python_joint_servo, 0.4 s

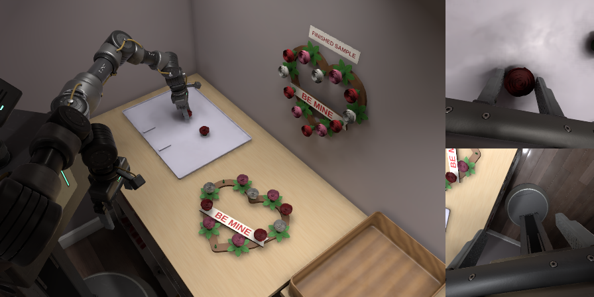R joints 135 0 -87 116 -69 41 -145, 317 22 418, 0 0 -100, 0 -100 0, 110. L joints 71 96 -115 69 -38 17 85, 231 803 33, 17 4 -98, 23 -97 0, 49. Torso joints 774. Base. Camera 700 -454 1190, -16 67 -72, 98 22 -2
right.servo_j([2.359, 0.003, -1.514, 2.028, -1.198, 0.714, -2.523])
right.gripper.move(0.110)
left.servo_j([1.246, 1.680, -2.013, 1.210, -0.666, 0.304, 1.485])
left.gripper.move(0.049)
torso.move(0.774)
base.move(0.000, 0.000, 0.000)

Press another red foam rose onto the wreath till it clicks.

left.servo_j([1.244, 1.678, -2.016, 1.209, -0.660, 0.305, 1.487])
left.gripper.move(0.037)
